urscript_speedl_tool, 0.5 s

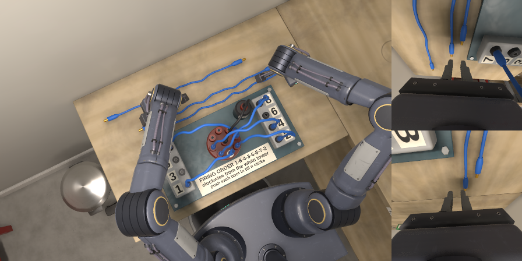R 324 1071 373, 36 92 17, -44 0 90, 19. L -151 1051 184, -32 93 -16, 44 0 -90, 19. Base. Camera 1138, 0 99 16, 100 0 0

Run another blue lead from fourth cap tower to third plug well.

speedl(in_tool([-0.011, 0.050, 0.044, -0.01, -0.44, 0.00]), a=5) # right
rq_move(212) # right
speedl(in_tool([0.097, 0.022, 0.036, -0.01, -0.52, -0.02]), a=5) # left
rq_move(212) # left
set_base([0.000, 0.000, 0.000])
